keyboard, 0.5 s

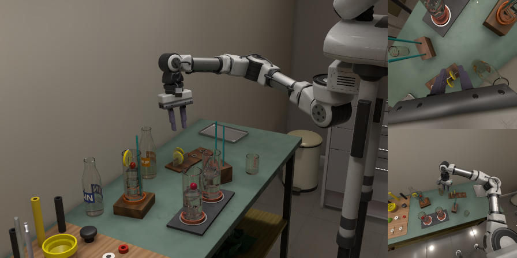R -60 651 1580, 11 98 -14, -89 3 -45, 28. Base. Camera 1701, 0 39 92, 100 1 0

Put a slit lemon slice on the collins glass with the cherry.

> a14 f55 w92 k3 q19
